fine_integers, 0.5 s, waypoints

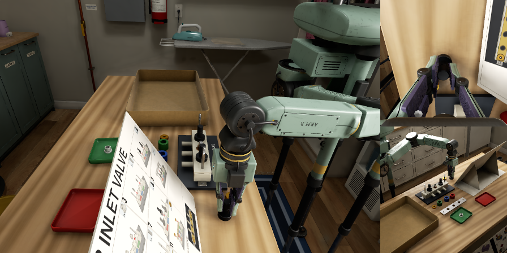R 523 442 922, 0 0 -100, 100 0 0, 16. Base. Camera 638 844 1383, -4 -85 -52, -100 2 4
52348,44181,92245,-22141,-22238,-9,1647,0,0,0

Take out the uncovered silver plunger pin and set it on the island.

52328,44174,92146,-22141,-22234,-18,3113,0,3,0
